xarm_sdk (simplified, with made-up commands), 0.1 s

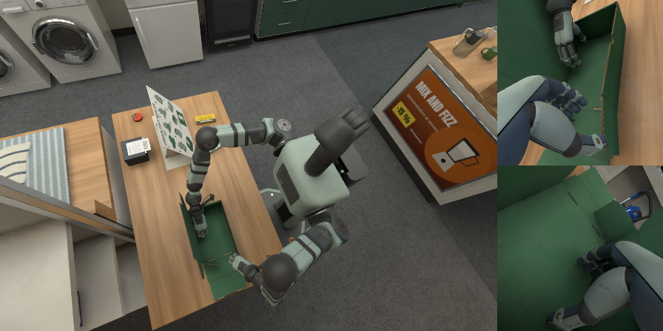R 488 -29 27, 5 -1 -100, 7 100 -1, 71, tips 12 -2 104, 18 81 106, 3 81 105, -11 81 102. L 369 186 111, -16 -10 -98, -68 73 3, 43, tips 13 -11 105, 18 -67 105, 3 -67 105, -11 -68 102. Base. Camera 452 197 1197, -23 -35 -91, -93 36 9
right.set_servo_cartesian([488.2, -29.2, 26.8, -179.5, 2.7, 176.0])
right.set_gripper_position(748)
right.move_thumb(12.3, -2.3, 104.4)
right.move_index(17.6, 81.1, 105.5)
right.move_middle(3.1, 81.3, 105.2)
right.move_ring(-10.6, 81.4, 102.2)
left.set_servo_cartesian([368.9, 185.6, 111.3, 178.0, -10.8, -136.9])
left.set_gripper_position(454)
left.move_thumb(12.9, -11.3, 104.6)
left.move_index(17.6, -66.8, 105.4)
left.move_middle(3.0, -67.2, 105.4)
left.move_ring(-10.8, -67.8, 102.4)
base.move(0.0, 0.0, 0.0)

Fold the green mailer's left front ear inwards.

right.set_servo_cartesian([488.1, -29.5, 24.4, -179.5, 2.6, 176.0])
right.set_gripper_position(752)
right.move_thumb(12.5, -1.8, 104.5)
right.move_index(17.6, 81.6, 105.5)
right.move_middle(3.2, 81.8, 105.2)
right.move_ring(-10.5, 80.7, 102.3)
left.set_servo_cartesian([368.9, 185.5, 111.3, 178.0, -10.8, -136.8])
left.set_gripper_position(453)
left.move_thumb(13.0, -11.1, 104.6)
left.move_index(17.5, -66.9, 105.4)
left.move_middle(3.0, -67.3, 105.4)
left.move_ring(-10.8, -68.0, 102.4)
